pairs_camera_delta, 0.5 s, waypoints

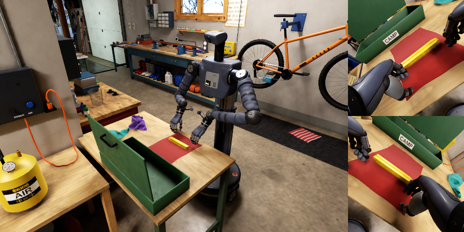R 36 118 1677, 12 91 39, -66 37 -66, 31, tips 15 24 124, 21 70 125, 4 70 125, -12 71 121, -28 73 109. L 161 181 1552, -5 83 55, 80 -30 52, 31, tips 15 -23 124, 21 -70 126, 4 -70 125, -12 -71 121, -28 -73 109. Base. Camera 926, -2 -89 -46

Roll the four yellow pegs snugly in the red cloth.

R: position x=+0 y=+5 z=+3 grip=+1 thumb thumb_x=+0 thumb_y=+0 thumb_z=+1 index index_x=+0 index_y=+0 index_z=+0 middle middle_x=+0 middle_y=+0 middle_z=+0 ring ring_x=+0 ring_y=+0 ring_z=+0 little little_x=+0 little_y=+0 little_z=+0 | L: position x=+0 y=+5 z=+2 rotation rx=+0.0 ry=+0.0 rz=-0.1 thumb thumb_x=+0 thumb_y=-1 thumb_z=-1 index index_x=+0 index_y=+0 index_z=+1 middle middle_x=+0 middle_y=+0 middle_z=+0 ring ring_x=+0 ring_y=+0 ring_z=+0 little little_x=+0 little_y=-1 little_z=+0 | base forward=+0 left=+0 turn_left=+0.0
